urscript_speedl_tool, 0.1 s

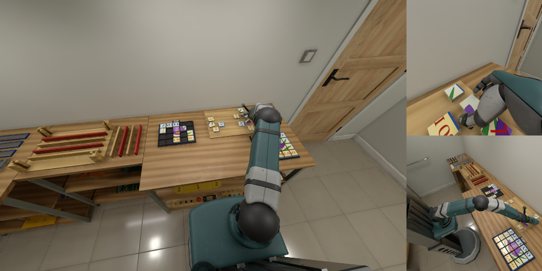R 336 754 832, -35 79 50, 82 0 57, 39, tips 15 10 124, 15 84 125, 7 43 74. Base. Head -8 51. Camera 796, 0 78 63, 100 0 0

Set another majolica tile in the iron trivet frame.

speedl(in_tool([0.000, 0.000, 0.000, 0.00, 0.00, 0.00]), a=5)
rq_move(153)
set_thumb([0.000, 0.000, 0.000])
set_index([0.000, 0.000, 0.000])
set_middle([0.000, 0.000, 0.000])
set_base([0.000, 0.000, 0.00])
set_head([0.00, 0.00])
